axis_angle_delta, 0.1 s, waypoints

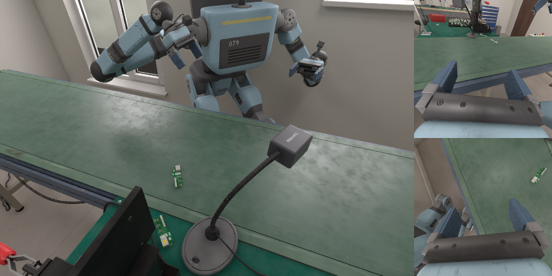R 357 -383 300, 51 35 -78, 52 -85 -5, 94. L 456 98 189, 42 -90 -9, -91 -42 -8, 94. Camera 1101 -645 594, -69 31 -65, 41 91 -1

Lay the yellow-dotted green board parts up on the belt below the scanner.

right position: 4.0 -2.6 -2.1; rotation: -1.00 -0.06 0.07 0.5
left position: 0.0 0.0 0.0
